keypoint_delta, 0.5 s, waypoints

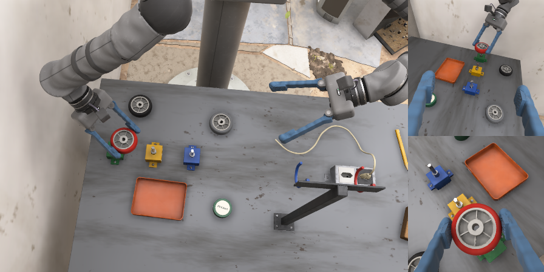R -153 1014 359, 50 80 -33, -55 1 -83, 72. L 237 825 374, -89 45 -10, -9 5 99, 124. Camera 1130, 6 93 35, 100 -7 0

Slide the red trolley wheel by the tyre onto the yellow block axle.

R535502455468500593580500582 L500500500
